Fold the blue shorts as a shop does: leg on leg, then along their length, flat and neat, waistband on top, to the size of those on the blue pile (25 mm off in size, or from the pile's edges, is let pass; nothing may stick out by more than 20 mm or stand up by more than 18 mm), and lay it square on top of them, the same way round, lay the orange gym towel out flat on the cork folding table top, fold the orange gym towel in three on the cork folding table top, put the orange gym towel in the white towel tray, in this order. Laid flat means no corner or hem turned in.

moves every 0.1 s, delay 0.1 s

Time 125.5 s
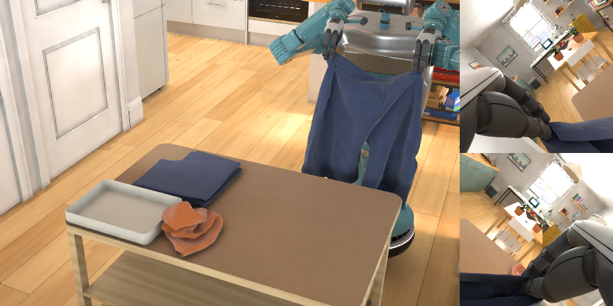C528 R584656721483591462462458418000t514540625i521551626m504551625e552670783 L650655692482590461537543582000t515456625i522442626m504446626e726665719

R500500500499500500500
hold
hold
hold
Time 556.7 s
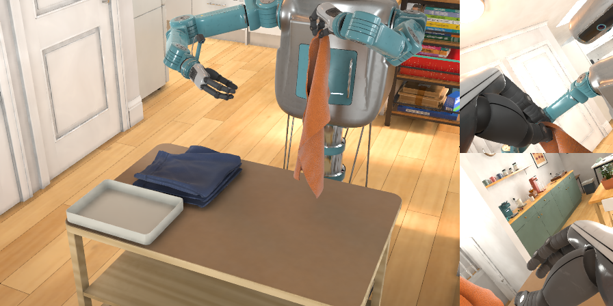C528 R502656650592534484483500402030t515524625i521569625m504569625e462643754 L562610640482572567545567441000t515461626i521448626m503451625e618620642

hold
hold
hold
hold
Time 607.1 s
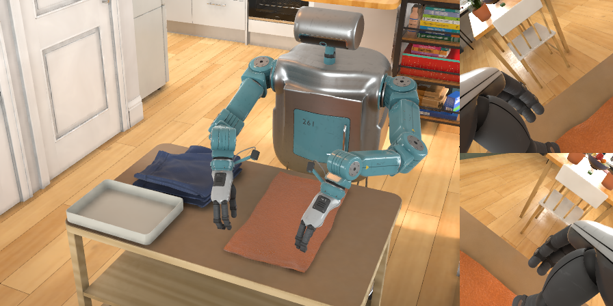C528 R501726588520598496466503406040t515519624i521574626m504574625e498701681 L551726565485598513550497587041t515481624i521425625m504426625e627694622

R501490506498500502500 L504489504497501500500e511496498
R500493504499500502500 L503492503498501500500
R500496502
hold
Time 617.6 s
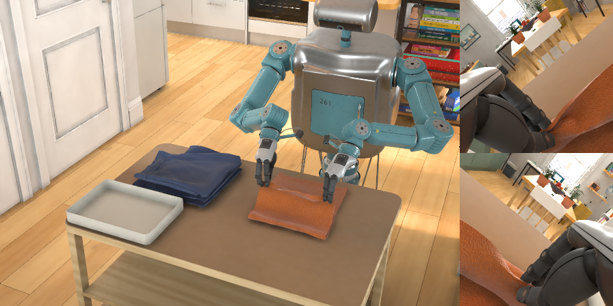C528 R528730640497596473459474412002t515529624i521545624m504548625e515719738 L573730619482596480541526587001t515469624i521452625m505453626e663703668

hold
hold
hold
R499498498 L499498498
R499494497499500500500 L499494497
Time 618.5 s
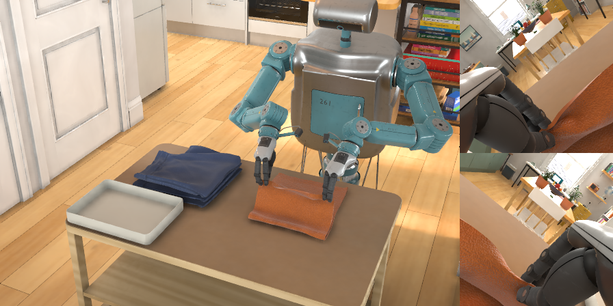C528 R527727638497596472459473413002t515529624i521545624m504548625e515717736 L572727617481596479541527587001t515469624i521452625m505453626e662702668

R494484487497500501500 L493484487498500501500
R494484486497500501500 L494484486498500501500
R493485485 L493485486
R493485485 L493485485499500501500
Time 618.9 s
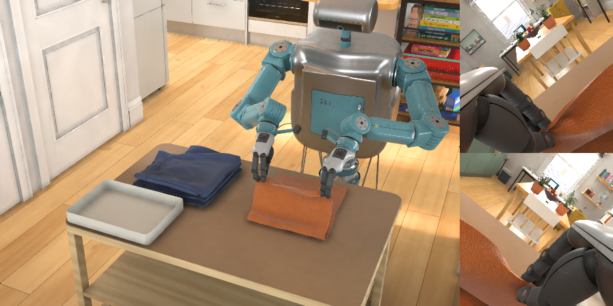C528 R525720632495595469460469414002t515529624i521545624m504548625e516712732 L570720612479595477541530586001t515468624i521452625m505452626e658698667

R493486485 L493486484
R493486484 L493486484
R492489483 L492489483
R492493482 L491493482
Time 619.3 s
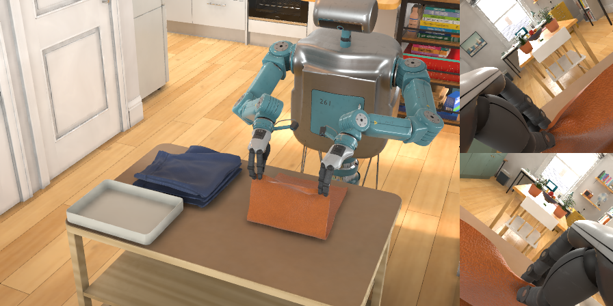C528 R521714625495595469460469414002t515529624i521545624m504548625e519703727 L566713604479595476541531586001t515468624i521452625m505452626e650693667

R491499481 L491499481
R491504480 L491504481
R491508481 L492508481
R492510484 L493510483499499500500
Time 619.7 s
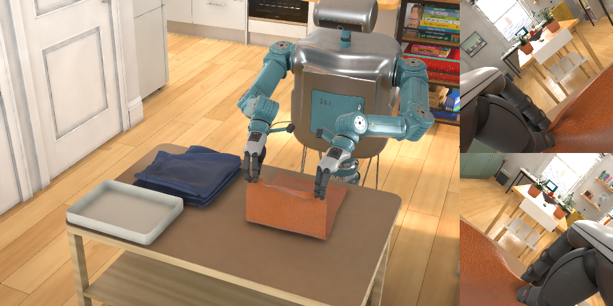C528 R517714617495595469460469414002t515529624i521545624m504548625e524696722 L562714596479595476541531586001t515468624i521452625m505452626e642690668

R497512495498500501500 L497512494498499501500
R503513506497500502500 L502513506497500501500
R506512514496500502500 L507512514496500501500e524515497
R508509518496500501500 L509509518496500502500e527514497
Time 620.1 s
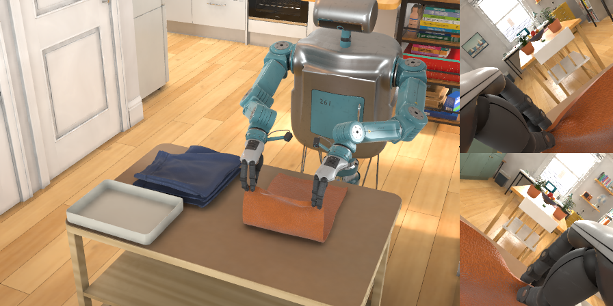C528 R517719616493594466460466415002t515529624i521545624m504548625e523702724 L562719595478594473540534585001t515468624i521452625m505452626e644694668

R509510519497500501500 L509510519497500502500
R509512518497500502500 L509512518497500502500
R508514517496500502500e490522516 L508514517497500502500
R507515516496500502500 L507515516497500502500
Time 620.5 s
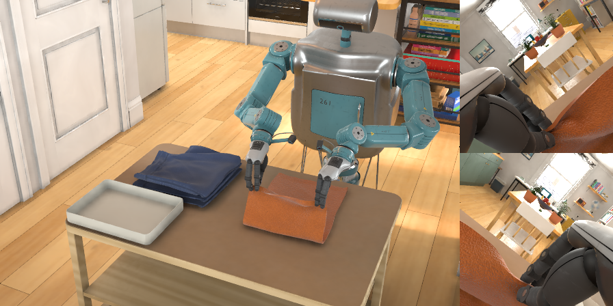C528 R521723623491592461461461417002t515530624i521545624m504548625e518713732 L566723602475592468539539583001t515468624i521452625m505452626e654701668

R507516515497500501500 L506516515496500501500
R507517514497500501500 L507516514496500501500
R506517514496500502500 L507517514496500502500
R507516514496500502500 L507517514496500502500
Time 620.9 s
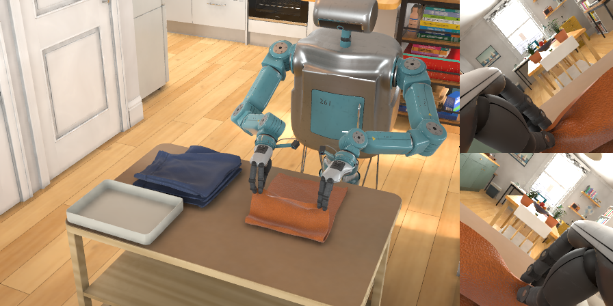C528 R523730629489589456462455419002t515530624i521545624m504548625e516721738 L568730608473589463538545581001t515468624i521452625m505452626e661708670

R507516515496500502500 L506517515496500502500
R507516515495500502500 L507516515496500502500
R506515513496500502500 L506514513496500502500e512511506
R505512510497500502500 L505512510496500502500
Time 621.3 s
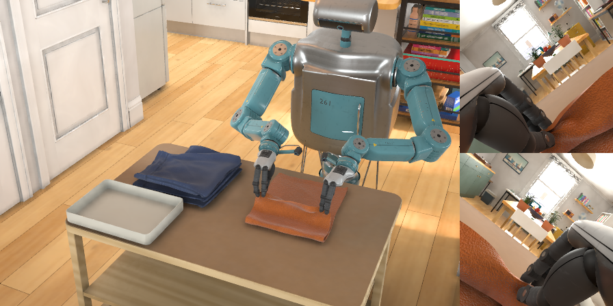C528 R526736636486586450463449422002t515530624i521545624m504548625e516729746 L571736615470586458536551578001t515468624i521452625m505452626e666714673

R503509507497500501500 L504509507
R503506505498500501500 L502506506499500501500
R501504503 L501503503499500500500
hold
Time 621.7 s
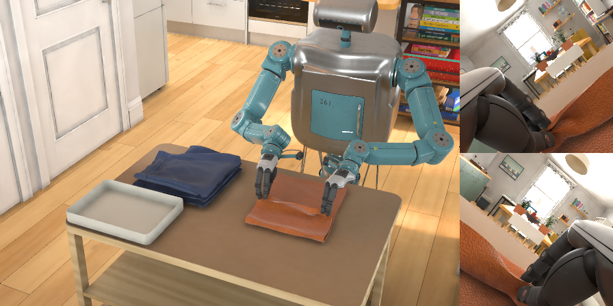C528 R527740638485584447464446424002t515530624i521545624m504548625e517731748 L572739617469584455535554576001t515468624i521452625m505452626e668716675

R500500500
hold
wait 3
L500500499
hold
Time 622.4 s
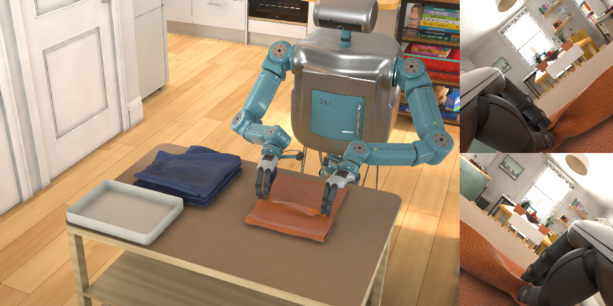C528 R528740638485584447464446424002t515530624i521545624m504548625e517731749 L572740617469584455536554576001t515468624i521452625m505452626e668717675

hold
hold
R500501501 L500501501
R501502502499500501500 L501502502499500500500
R501503503 L501503503
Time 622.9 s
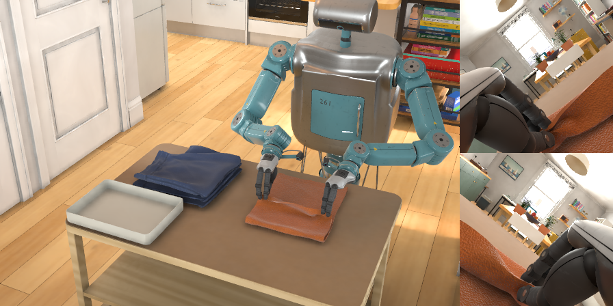C528 R528740639485584447464445424002t515530624i521545624m504548625e517732749 L572740617469583454536555576001t515468624i521452625m505452626e668717675

R502504504499501501500 L502504504498499500500
R502506505499501502500 L503506505497499500500
R503507506498501502500 L503507506
R503506506498501502500 L503506506498499500500
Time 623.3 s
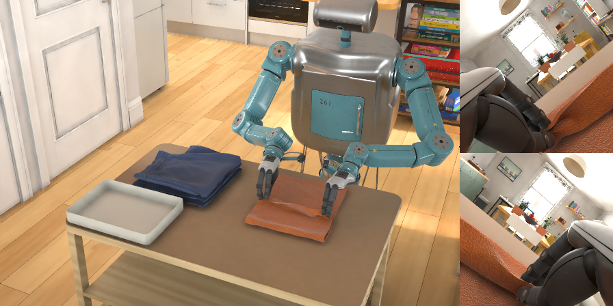C528 R528742640482582446465443425002t515530624i521546624m504548625e518733750 L573742619470582452535557574001t515468624i521452625m505452626e669719676

R502505505 L502505505498499500500
R501504503499500501500 L501504504
R501504502500500501500 L501503502499500500500
hold
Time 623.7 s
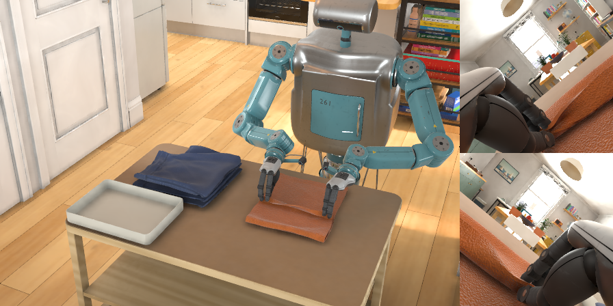C528 R529744642480581445466441427002t515530624i521546624m504548625e518736753 L574744621470581449534559573001t515468624i521452625m505452626e670721678

R500500501
L500500500
hold
Lm500506497
R500500500t501510498i500499499m500501499 L500500501t501490497i499503499m500500498
R500500501t500502499i500514503m500511500 Lt501499499i500490501m499488500
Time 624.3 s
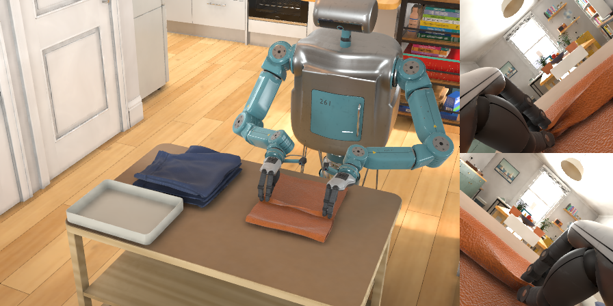C528 R529744643480581445466442426002t515530624i521546624m504548625e518736753 L574744621470581449534559573001t515468624i521452625m504452626e670721678

R501500502t500496500i500519501m500515500e497499501 L501500502t500505500i500487500m500482499
R501500502t500494501i499521501m500516500 L502500502t500507500i500481500m500484499
R501499503i500511499 L502500503t500507501
R502499503m500505500 L502500503t500503500i500493500
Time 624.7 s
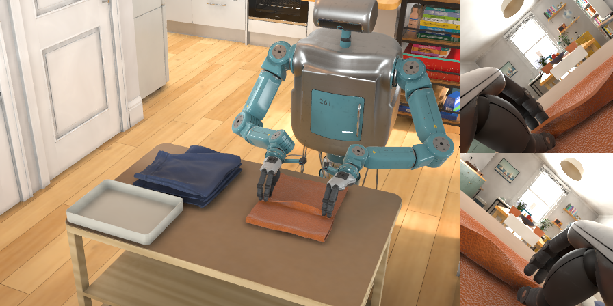C528 R530744643480581445466441426024t515527624i521567626m504565625e518736754 L575744622470581449534559573022t515472624i521436625m504434625e670721678

R502500503m500501500 L501499503i500499500
R501500502i500499500 L501499503i500501500
R501500502t500501500 L501500502
hold
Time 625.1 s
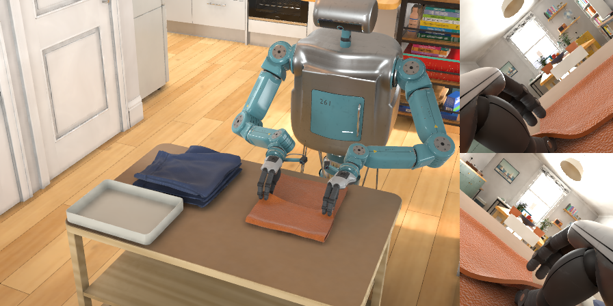C528 R530744644480581445466441426027t515526625i521568625m504568625e518736754 L575744623470581449534559573027t515474624i521432626m504432625e671722678

R500500501
hold
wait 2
R501500502 L501500503
R502500504 L502500505
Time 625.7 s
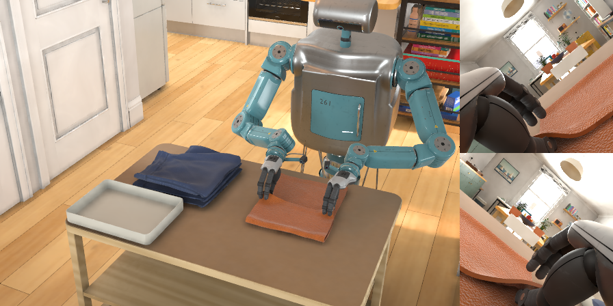C528 R530744645480581445466442426026t515526625i521567625m504568625e517736755 L576744624470581449534559573027t515474624i521432626m504432625e671722679

R504500507 L503499507501500499500
R505499509501500499500 L505499509
R505498512502500499500 L506498511502500499500
R506497513503500499500 L506498513502500499500e507496499
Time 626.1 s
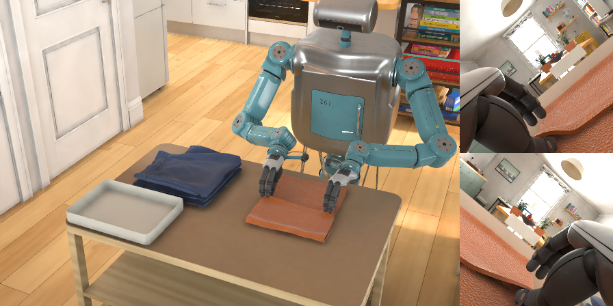C528 R532744648481582446465442426026t515526625i521567625m504568625e517737756 L577744627471582450535558574027t515474624i521432626m504432625e673722679

R506496513504500498500 L506496514504500498500
R506494513506500497500 L506494513506500497500
R505491512507500497500 L505491511507500497500
R505489510507500497500 L504489510507500497500
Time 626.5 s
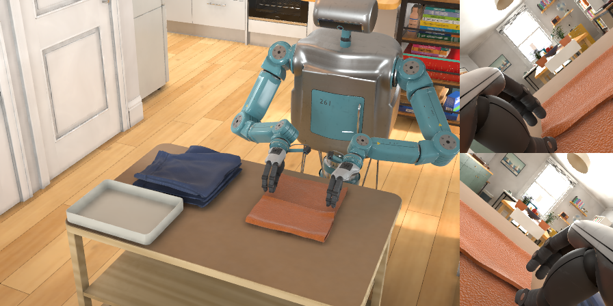C528 R535741655484586452464450422026t515527625i521567625m504568625e517737757 L580741633474586457537550578027t515474624i521433626m504432625e675719678

R504489508506500498500 L504489508506500497500
R503490506505500498500 L503490506504500497500
R502493504 L502493504503500498500
R501495502502501499500 L501495503503500499500
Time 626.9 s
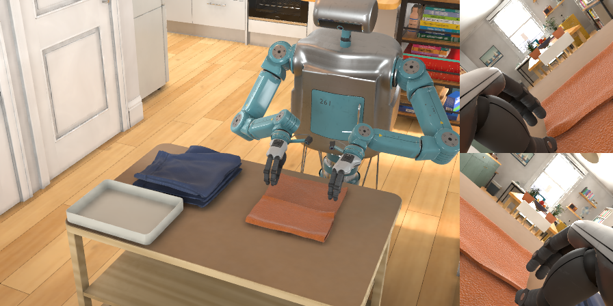C528 R536738658486590458462456418026t515527625i521567625m504568625e517736755 L582738636477590462538544581027t515474624i521433626m504432625e675717676

R501497501
hold
L500500500
hold
Rt500497500i500503500m500502500 Lt500504501i500497500m500497501
R501499503501500499500t500493500i500507500m500507500e496497499 L502498503501500499500t500507501i500493500m500493501
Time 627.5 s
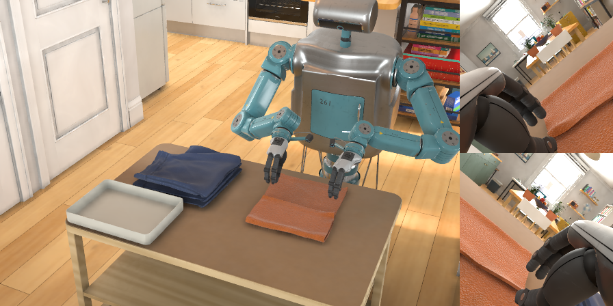C528 R536737658486590459461457418026t515527625i521567625m504568625e517735754 L582737637477591464539542582027t515474624i521433626m504432625e675716676

R503497508503500499500e496497499 L503497507502500499500t500506500m500494500
R504495513505500498500 L505496512504500498500
R506495516506500497500 L507496516506500497500
R508496521507500497500 L508495521508500496500
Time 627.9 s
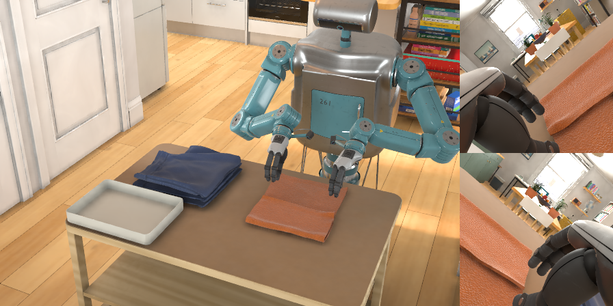C528 R538736661488592463461461417039t515520625i521574625m504574625e516734754 L583736640479592467539539583039t515480624i521426626m504426625e676716676

R510497525509500496500 L510496525509500496500
R511497526510500495500 L510497527509500496500e500495497
R511499526511500496500 L511499526510500495500
R510503525511500497500 L510503525510500493500
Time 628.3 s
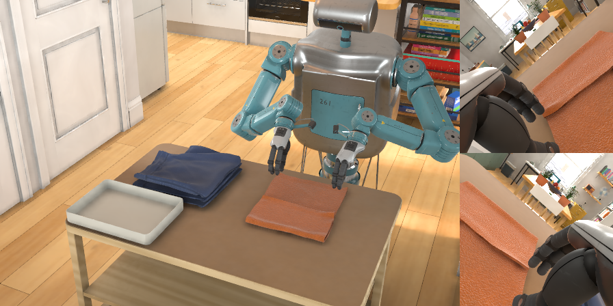C528 R542734672494596474459474413039t515520625i521574625m504575625e517735753 L587734650484596478541527587040t515480624i521426626m504426625e676714675

R510506524512500498500 L509506525510499492500
R509508521511500498500 L508508522508499493500
R508509516509500499500 L507509517507500494500
R506508512507501499500 L505509512505500495500
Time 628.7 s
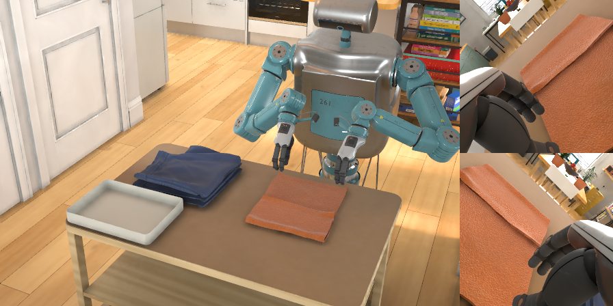C528 R547737683498600491458491410039t515520625i521574625m504575625e520736753 L592737662494600492542510590040t515480624i521426626m504426625e674715675

R504506508505501499500 L503506508503500497500
R501503504 L501503504502500498500
hold
L500500500
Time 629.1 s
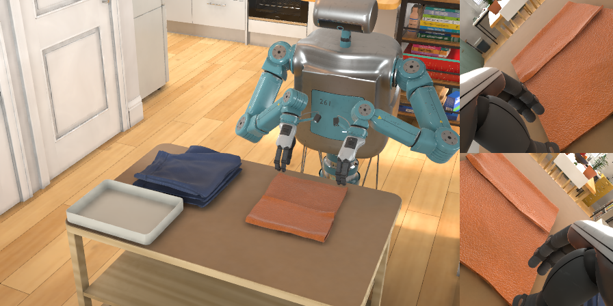C528 R548739686499600497457496410039t515520625i521574625m504575625e521737753 L594739665499600497542504590040t515480624i521426626m504426625e673715675

R500500500 L500500500
hold
R500502500e497498501 L500502500
R500505500 L500505500
R499508501 L500508500
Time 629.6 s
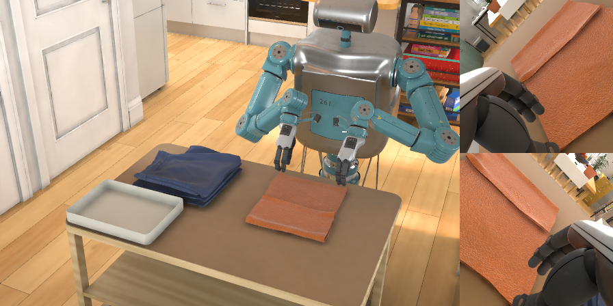C528 R548740686498600497457496410039t515520625i521574625m504575625e520737753 L594740665499600497542504590040t515480624i521426626m504426625e673715675

R499510501 L499510500
R498513501 L499512500
R498515501501500500500 L499514501
R498514501 L500514501501500500500
